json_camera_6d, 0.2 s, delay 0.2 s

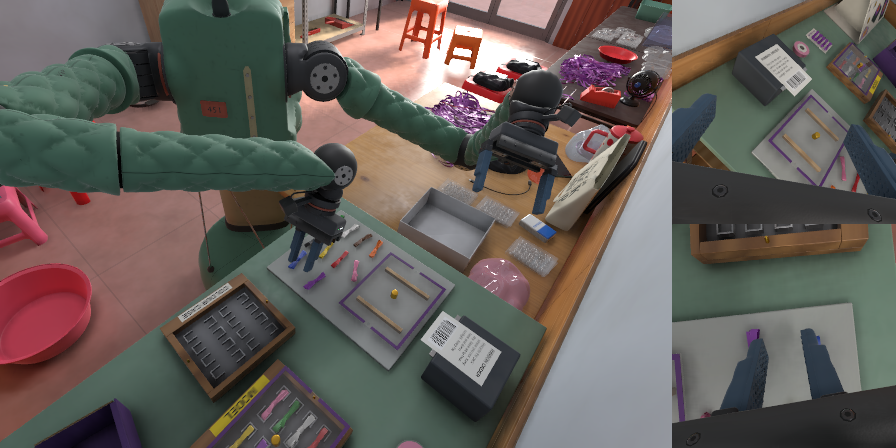R -72 76 744, -32 87 38, -81 -46 36, 30. L 310 -50 644, -32 93 -17, -94 -33 -9, 110. Camera 655, 6 -68 -73
{"right": {"position": [-0.072, 0.076, 0.744], "rotation": [-0.482, 0.192, -0.855, -0.815, -0.457, 0.357], "gripper": 0.030}, "left": {"position": [0.310, -0.050, 0.644], "rotation": [0.142, -0.130, -0.981, -0.938, -0.334, -0.092], "gripper": 0.110}}

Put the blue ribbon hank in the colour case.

{"right": {"position": [-0.076, 0.067, 0.752], "rotation": [-0.460, 0.205, -0.864, -0.832, -0.440, 0.338], "gripper": 0.030}, "left": {"position": [0.310, -0.050, 0.645], "rotation": [0.142, -0.129, -0.981, -0.938, -0.335, -0.092], "gripper": 0.110}}
